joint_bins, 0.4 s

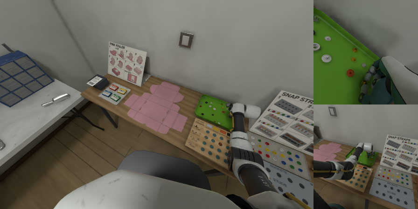R joints 31 20 56 13 -51 7, 583 -444 813, 0 0 -100, 96 -29 0, 3, tips 18 33 107, 18 58 108, 7 44 65, -10 41 58, -22 41 53. Torso joints 404. Base. Camera 70 10 1498, 58 13 -80, 20 -98 -1

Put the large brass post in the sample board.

74 135 220 127 92 154 0 128 128 128 128 128 128 128 129 127 128 129 127 128 129 127 128 128 128 128
